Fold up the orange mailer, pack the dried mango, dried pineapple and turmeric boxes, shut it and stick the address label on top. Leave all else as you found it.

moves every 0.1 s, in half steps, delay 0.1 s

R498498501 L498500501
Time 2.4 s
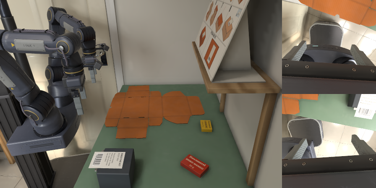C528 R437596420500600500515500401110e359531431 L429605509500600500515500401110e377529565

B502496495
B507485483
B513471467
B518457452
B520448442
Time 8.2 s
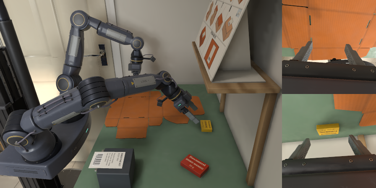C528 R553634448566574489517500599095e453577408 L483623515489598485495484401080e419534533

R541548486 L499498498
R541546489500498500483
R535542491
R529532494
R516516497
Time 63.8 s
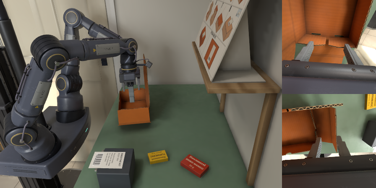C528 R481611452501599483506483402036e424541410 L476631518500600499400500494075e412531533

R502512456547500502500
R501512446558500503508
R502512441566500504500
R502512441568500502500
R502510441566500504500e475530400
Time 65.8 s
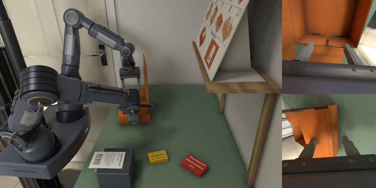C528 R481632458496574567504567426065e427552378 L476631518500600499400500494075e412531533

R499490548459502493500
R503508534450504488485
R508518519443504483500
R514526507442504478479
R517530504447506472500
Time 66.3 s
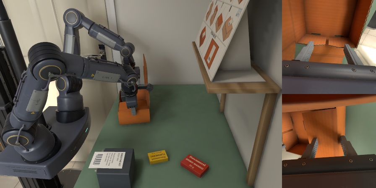C528 R481632467503593535506535407051e426543401 L476631518500600499400500494075e412531533

R520536504454506468493
R524542500472504464500
R527550501487502461500
R523552496498500467500
R518544493500500476500
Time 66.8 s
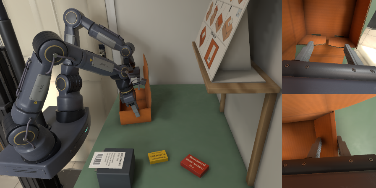C528 R486639466532595502506500400037e420539422 L476631519500600499400500494075e412531533

R510530484501500486500
R503514476500500494473
R500504479e503498482
hold
R501502486
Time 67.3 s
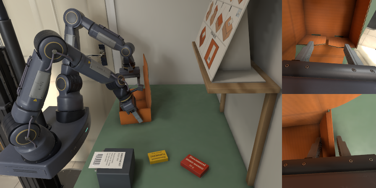C528 R489645464543590504507501400036e419539426 L476631519500600499400500494075e412531533

hold
hold
R502506496
R502508496
R502512493498502501496
R502522493
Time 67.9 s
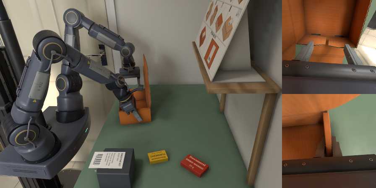C528 R488644463543590504506501400013e419539424 L476631518500600499400500494075e412531533

R502532493
R500540494
R500544494
R499542496
hold
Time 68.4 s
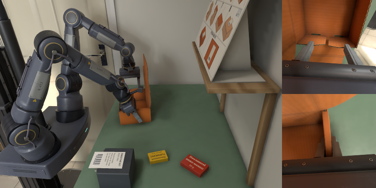C528 R489646463543590504506501400012e420539425 L476631518500600499400500494075e412531533

hold
hold
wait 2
R500518497
R499500498497502500496
R500496500
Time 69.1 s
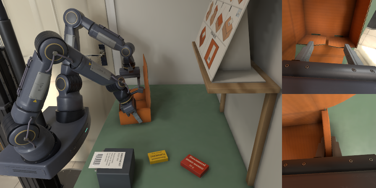C528 R488647463542591504506501400012e420540425 L476631518500600499400500494075e412531533

hold
R500504500
R501512502
R501516502
R500524500
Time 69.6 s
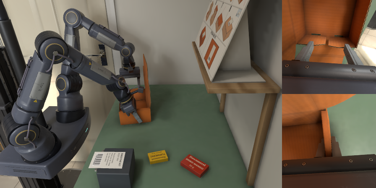C528 R488647463541591503506501400011e420539425 L476631518500600499400500494075e412531533

R500530500
R500536500
hold
R500538500
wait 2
R500518500
R500500500499500498490
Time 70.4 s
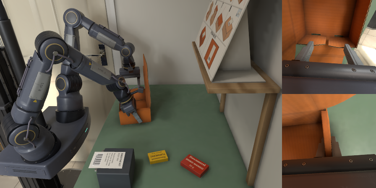C528 R488647463541591503506501400010e421540425 L476631518500600499400500494075e412531533

R500496500
hold
hold
hold
hold
hold
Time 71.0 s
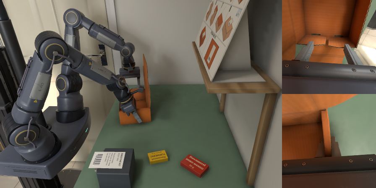C528 R488646462541591502506500400009e420539425 L476631519500600499400500494075e412531533

hold
R501502502502502496507
R501506502
R501510502
R501516502499502496500
R501522502499502496507
R501528502
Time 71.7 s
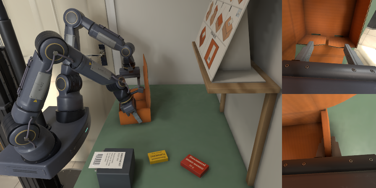C528 R488647462541591503506500400010e420539425 L476631518500600499400500494075e412531533

R500532500500500497507
R500536500
R500536500
R501536502
hold
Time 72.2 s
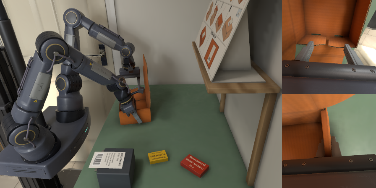C528 R488647462540592503506500400010e421540425 L476631518500600499400500494075e412531533

hold
R500518500500500494490 L491492502500498500481
R500502500 L488468508500494500461
R500498500 L489456528500474500500
R502498496500502494500 L491460547500454500460
R507500478499506496500 L491474560500440500460
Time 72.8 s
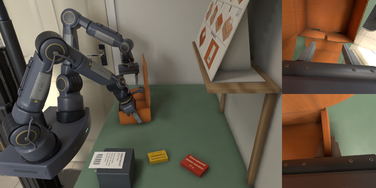C528 R488647463541591503506500400009e420539425 L474624524499600499403499477051e406531536

R515502459500508497500 L495484559502438499461
R519502445500508497500 L509494550502438499500
R519502439499510498500 L528506536502440499475
R519502439499510498500 L557520517503440500500
R520502438499510498500 L581532499503440500495
